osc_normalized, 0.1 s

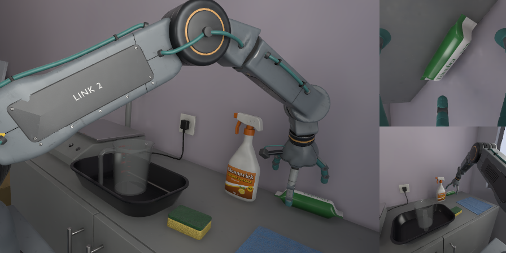R 730 -263 968, 44 5 -90, 89 11 45, 137, tips 0 -76 147, 66 38 146, -66 38 146. Camera 11 -427 1230, 77 60 -20, 63 -77 10

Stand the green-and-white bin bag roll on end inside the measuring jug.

[0.056, 0.008, -0.020, 0.000, 0.000, 0.000, -0.92, 0.000, 0.000, 0.000, 0.000, 0.000, 0.000, 0.000, 0.000, 0.000]
